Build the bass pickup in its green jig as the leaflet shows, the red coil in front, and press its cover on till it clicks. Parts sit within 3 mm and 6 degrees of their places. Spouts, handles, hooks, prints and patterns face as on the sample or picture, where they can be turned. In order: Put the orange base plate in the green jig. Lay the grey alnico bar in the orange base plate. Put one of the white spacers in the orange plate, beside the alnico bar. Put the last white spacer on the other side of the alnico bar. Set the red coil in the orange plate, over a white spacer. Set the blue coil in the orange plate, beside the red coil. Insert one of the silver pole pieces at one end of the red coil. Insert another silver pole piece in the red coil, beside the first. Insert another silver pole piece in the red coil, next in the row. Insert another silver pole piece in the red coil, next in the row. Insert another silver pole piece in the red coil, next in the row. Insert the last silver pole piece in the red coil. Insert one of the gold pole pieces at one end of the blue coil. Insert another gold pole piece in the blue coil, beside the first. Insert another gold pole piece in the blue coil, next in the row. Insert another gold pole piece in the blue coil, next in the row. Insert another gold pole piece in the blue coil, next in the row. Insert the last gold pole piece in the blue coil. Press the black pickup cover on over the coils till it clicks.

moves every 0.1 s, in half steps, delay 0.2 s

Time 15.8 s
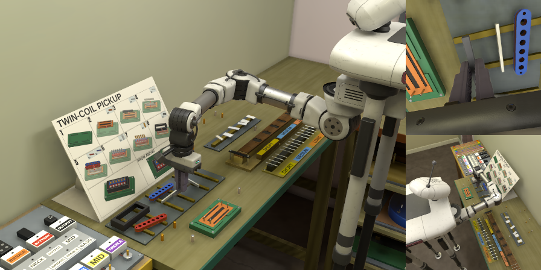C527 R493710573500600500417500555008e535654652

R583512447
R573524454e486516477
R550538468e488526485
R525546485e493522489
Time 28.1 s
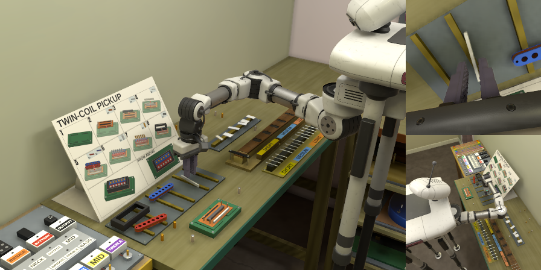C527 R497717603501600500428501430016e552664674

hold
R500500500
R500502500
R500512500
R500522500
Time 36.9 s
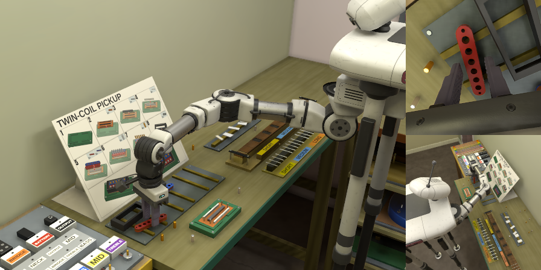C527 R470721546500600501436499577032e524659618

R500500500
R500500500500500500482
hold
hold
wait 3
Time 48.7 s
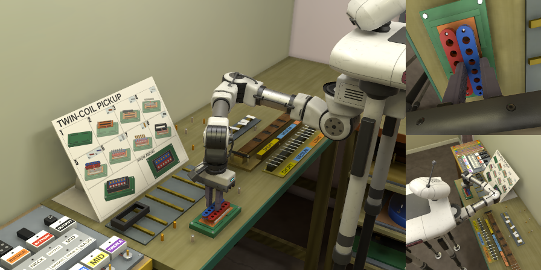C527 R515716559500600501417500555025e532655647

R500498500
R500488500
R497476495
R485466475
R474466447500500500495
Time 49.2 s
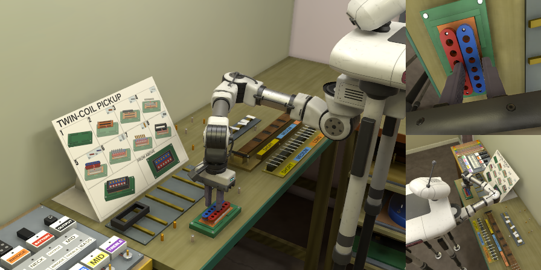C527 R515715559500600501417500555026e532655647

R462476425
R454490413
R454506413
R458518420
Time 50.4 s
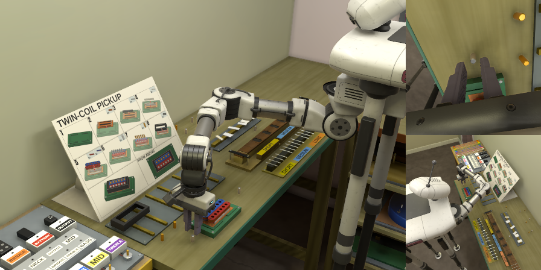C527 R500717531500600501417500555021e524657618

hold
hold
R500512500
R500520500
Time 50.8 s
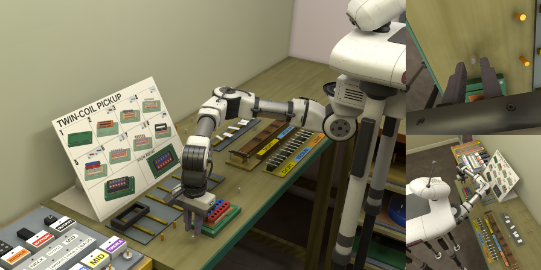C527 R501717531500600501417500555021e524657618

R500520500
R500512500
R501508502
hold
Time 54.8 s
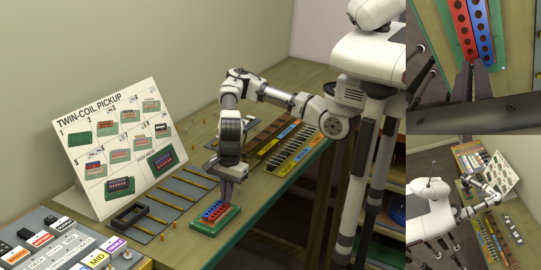C527 R525712564500600501417500555006e536654653

R500520500
R500522500
R500524500
R500524500
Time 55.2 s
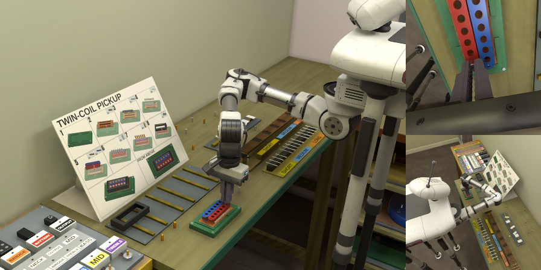C527 R525714564500600501417500555006e536654653

R500524500
hold
hold
hold
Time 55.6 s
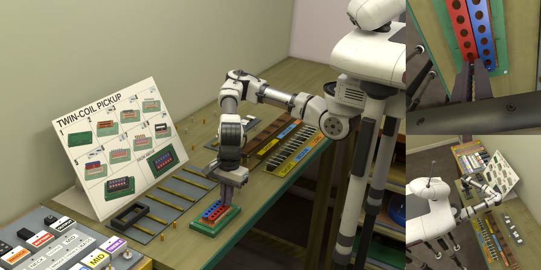C527 R525716564500600501417499555006e536655653

R500508500
R500502500499500498510
R500502500499500498507
hold
hold
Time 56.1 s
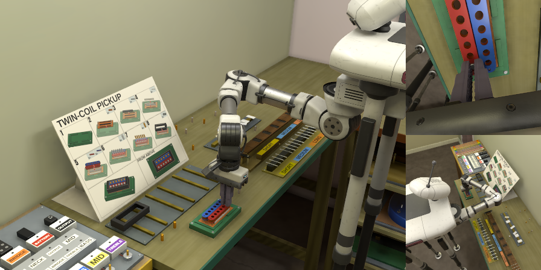C527 R525716564500600501417500555006e536655653

hold
R498502501
R498500501
R500490500
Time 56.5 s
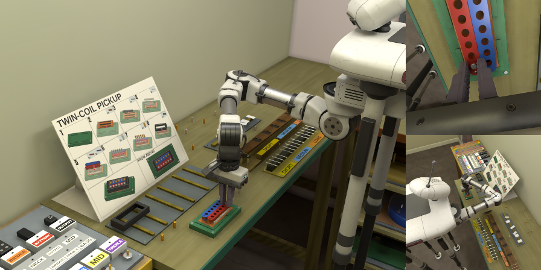C527 R525716563500600500417500555013e536656653

R502476506
R512466528
R523464556500500500508
R534474580
R539490593e568508585
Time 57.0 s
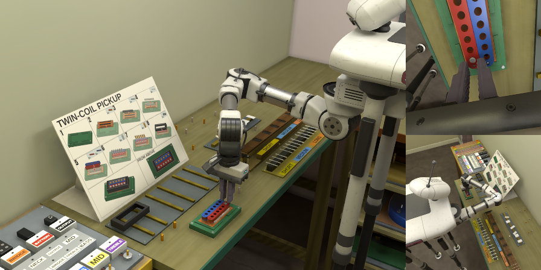C527 R526712566501600500417500555013e537653655

R539506593
R535518584
R525530564
R517536541
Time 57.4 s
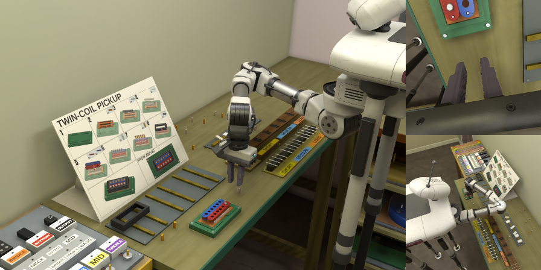C527 R533709583500600500417500555021e551654672

R509534518
R502526508
R501514502
R500504500
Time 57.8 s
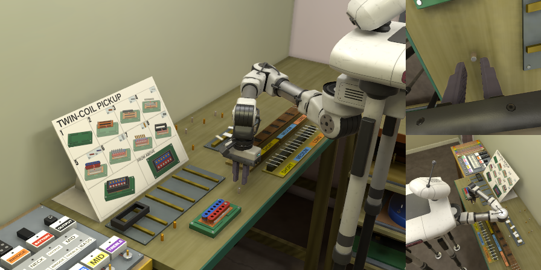C527 R537716593501600500417500555021e560658680

hold
hold
R500510500
R499520498
R499520498
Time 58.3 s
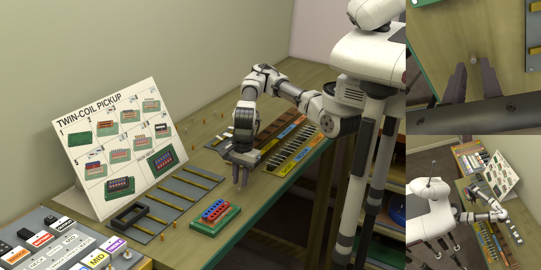C527 R537717593501600500417500555021e560659680

R500514500
R500506500
R500502500
hold
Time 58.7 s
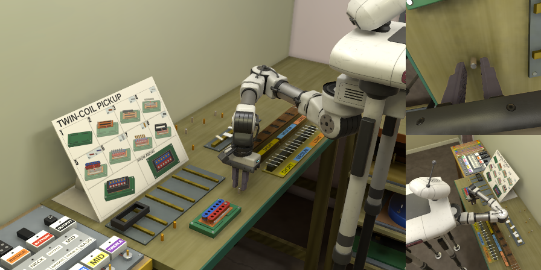C527 R537721593501600500417500555021e560660680

R500500500500500500479
hold
hold
hold
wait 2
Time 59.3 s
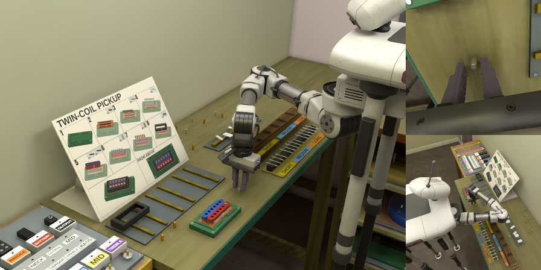C527 R537721593501600500417500555016e560660680

R500498500
R500488500
R500474500
R497450495
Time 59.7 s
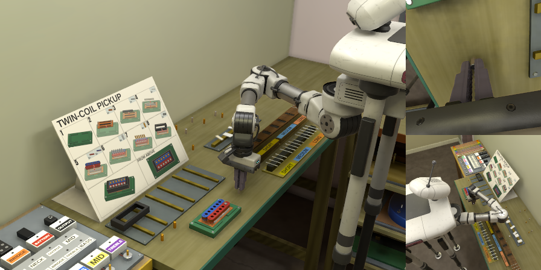C527 R537721593501600500417500555006e560660680

R492432484
R482432457
R471446431
R463468413e423478421
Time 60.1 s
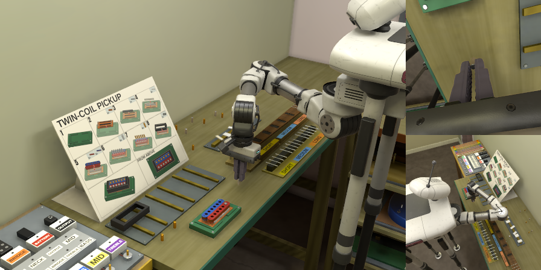C527 R536710591500600500417500555007e559655679

R459486407e426488414
R461502409e434494414
R464508417e444500422
R471518435
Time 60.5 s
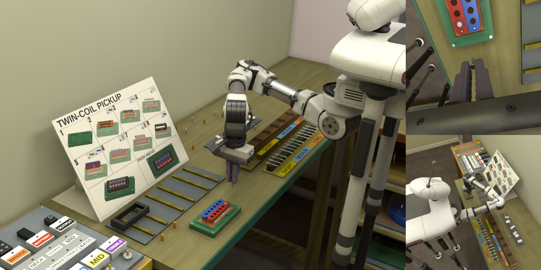C527 R527704571501600501417501555007e541649659

R480526456
R490526476
R496520491
R499514498
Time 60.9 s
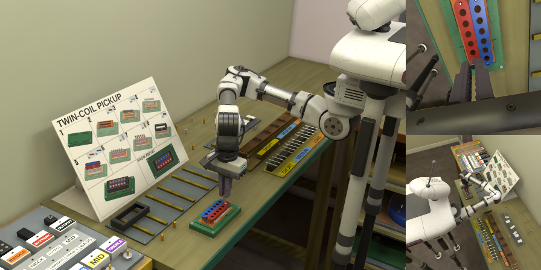C527 R523708561501600501417500555007e535651650

hold
R501502502
hold
hold
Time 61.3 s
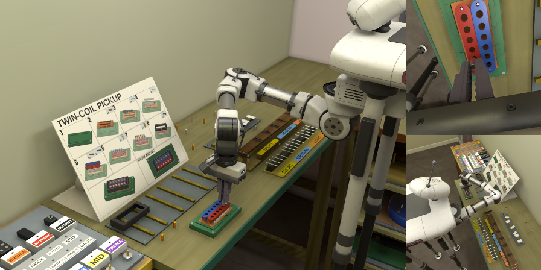C527 R523710560501600500417500555007e534652649

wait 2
R498504501499500498500
R498506501
R498510501
R500512500
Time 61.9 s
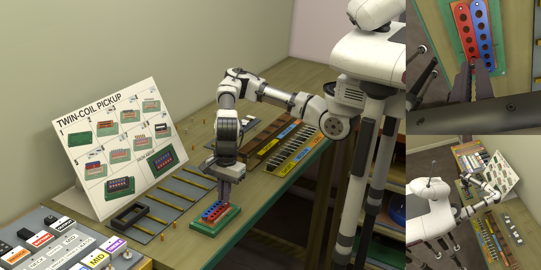C527 R522711560501600500417501555007e534652650

R500512500
R500514500
R500518500
R500520500
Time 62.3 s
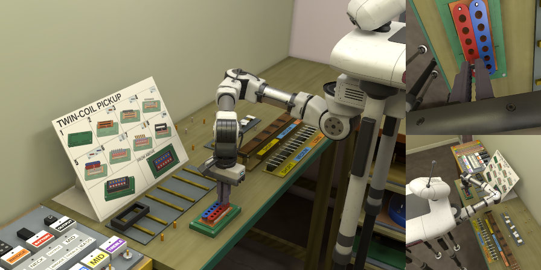C527 R522712560501600500417501555007e534653650

R500522500
R500526500
R500526500499500498500
R500526500
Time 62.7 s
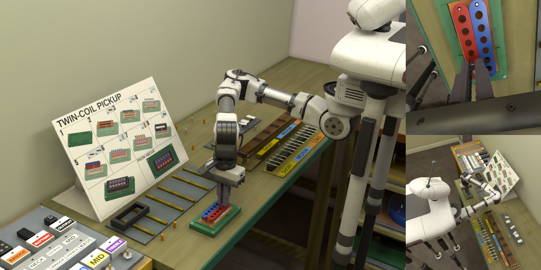C527 R522714560501600500417501555007e534654650

R500524500
hold
hold
hold
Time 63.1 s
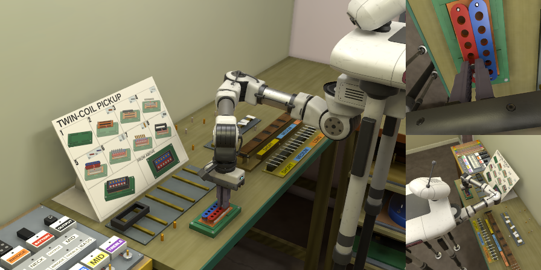C527 R522716560502600500417501555007e534655650

R500508500
R500502500500500500510
R500502500500500500505
hold
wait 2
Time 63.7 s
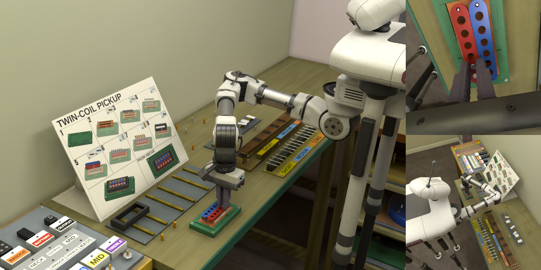C527 R523716560502600500417502555017e534655650

hold
R501498502
R501486502
R502472508
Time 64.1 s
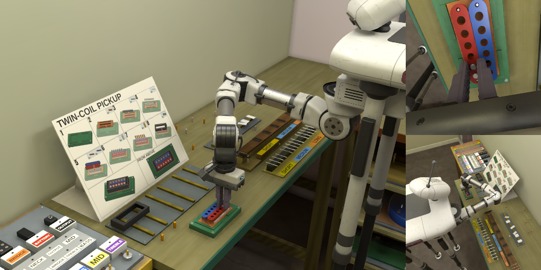C527 R522716560502600500417501555012e534655650

R506466538
R511468572500500500509
R513478598
R510490609
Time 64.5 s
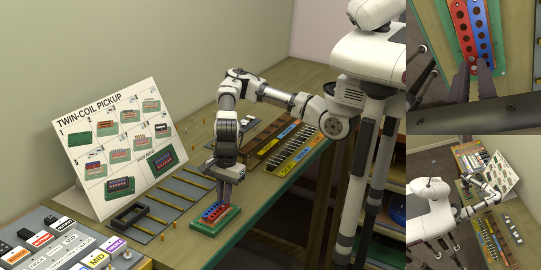C527 R523711563501600500417501555012e536653653

R496498611e577514589
R482500610e576518577
R473500610e576516567
R474500612e578512562
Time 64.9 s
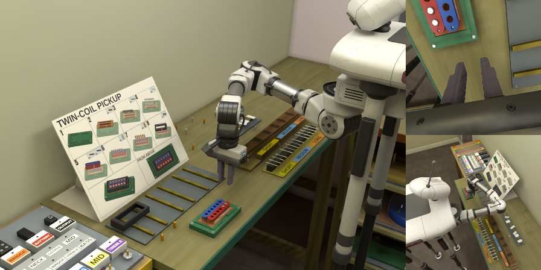C527 R524708588501600499417502555021e554654675

R476500612e576510552
R473500610502500501500e572510545
R473500610
R473500610
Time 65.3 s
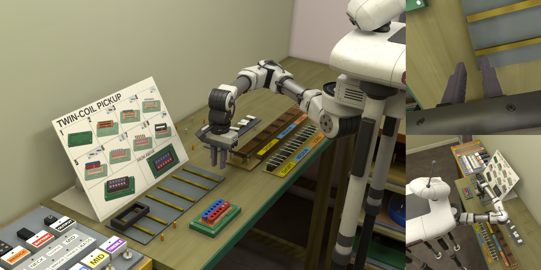C527 R519708611502600499417502555021e570657687

R473500610
R473502610
R474500612
R476500612
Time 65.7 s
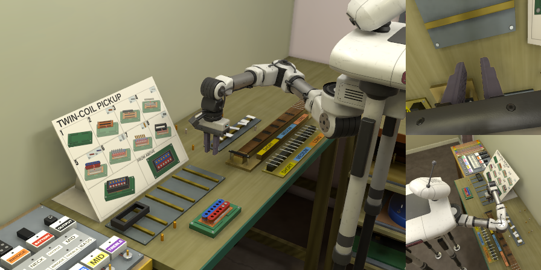C527 R513708634501600500417501555021e583658692

R475500610
R473500610
R473500610
R473500610501500502500
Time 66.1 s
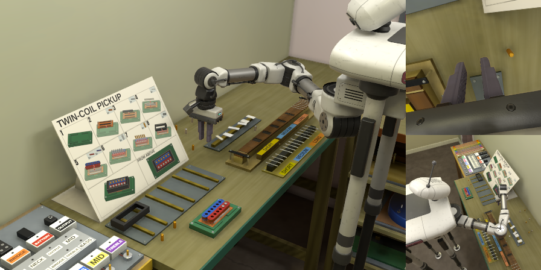C527 R509708654502600499417502555021e588659694

R468500608
R463502605
R453508595
R446516585502500501500
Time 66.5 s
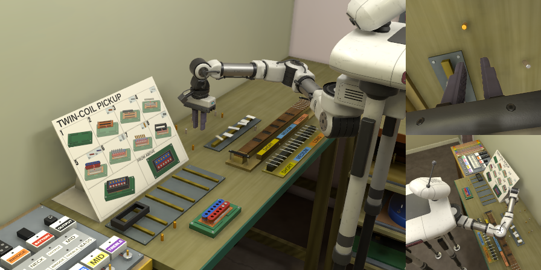C527 R503708677501600499417501555021e591659695

R453528564
R466536544
R481534522
R491528506
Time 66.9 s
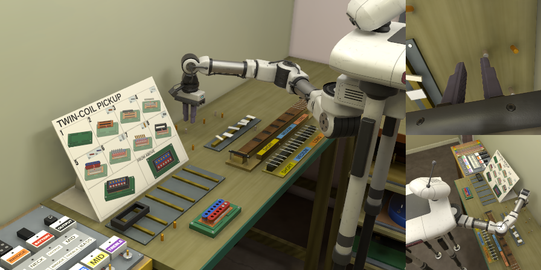C527 R494712695501600499417501555021e583660693

R498516501
hold
hold
hold
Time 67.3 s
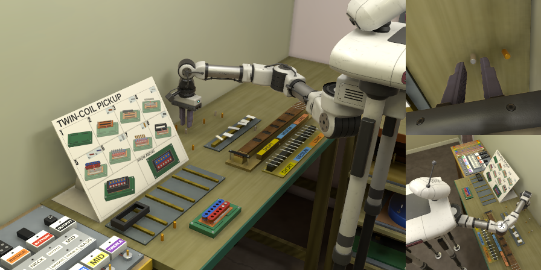C527 R491717698501600500417501555021e581663692

R499510498
R499520498
R500522500
R500514500
R500506500
